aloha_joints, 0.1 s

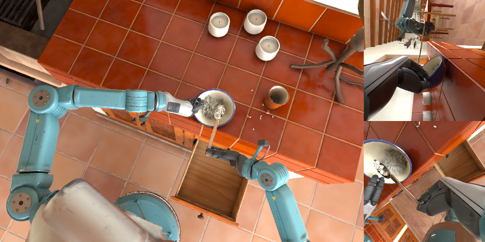R joints 83 76 -60 117 -56 65 -67, 466 -188 956, -8 99 -10, 23 -7 -97, 0, tips 15 37 124, 22 51 126, 4 50 125. L joints 105 25 -86 99 66 -29 -23, 610 -77 956, 68 -31 -67, 17 95 -26, 0, tips 17 -42 123, 23 -55 124, 5 -57 125. Torso joints 156. Camera 305 -156 1857, 24 10 -97, 37 -93 -1
[1.836, 0.436, -1.494, 1.730, 1.153, -0.504, -0.400, 0.00, 0.017, -0.042, 0.123, 0.023, -0.055, 0.124, 0.005, -0.057, 0.125, 1.451, 1.330, -1.045, 2.048, -0.970, 1.138, -1.168, 0.00, 0.015, 0.037, 0.124, 0.022, 0.051, 0.126, 0.004, 0.050, 0.125, 0.156]

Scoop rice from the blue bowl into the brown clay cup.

[1.835, 0.436, -1.493, 1.731, 1.151, -0.503, -0.399, 0.00, 0.023, -0.071, 0.108, 0.019, -0.036, 0.114, 0.005, -0.046, 0.119, 1.450, 1.362, -1.039, 2.051, -0.967, 1.130, -1.148, 0.00, 0.016, 0.054, 0.118, 0.021, 0.040, 0.122, 0.005, 0.043, 0.121, 0.156]
